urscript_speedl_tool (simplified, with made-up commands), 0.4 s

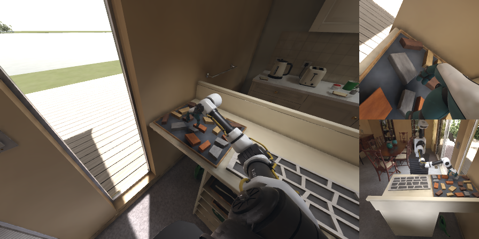R 96 494 611, 0 100 0, -65 0 76, 67, tips 15 6 124, 24 88 126, 6 88 125, -10 40 66, -22 39 60. Base. Head -37 36. Camera 1463, 1 61 79, 100 -2 0

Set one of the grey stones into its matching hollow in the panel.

speedl(in_tool([-0.003, -0.005, 0.017, 0.00, 0.00, 0.00]), a=5)
rq_move(77)
set_thumb([0.000, 0.000, 0.000])
set_index([0.000, 0.000, 0.000])
set_middle([0.000, 0.000, 0.000])
set_ring([0.000, 0.000, 0.000])
set_little([0.000, 0.000, 0.000])
set_base([0.000, 0.000, 0.000])
set_head([0.00, 0.00])
